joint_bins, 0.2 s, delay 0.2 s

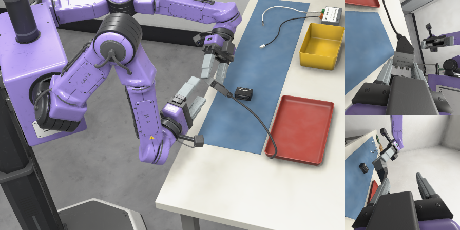R joints 148 16 -25 143 -109 125 -133, 437 -244 201, 80 57 18, -16 -9 98, 72. L joints 91 -6 75 33 17 -105 -4, 522 -137 136, -54 -68 -49, -65 -2 76, 51. Torso joints 716. Camera 89 -1322 1168, 18 71 -68, 94 -33 -10

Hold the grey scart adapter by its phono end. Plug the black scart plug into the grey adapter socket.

128 128 128 128 128 128 128 195 130 125 122 130 113 139 104 111 128
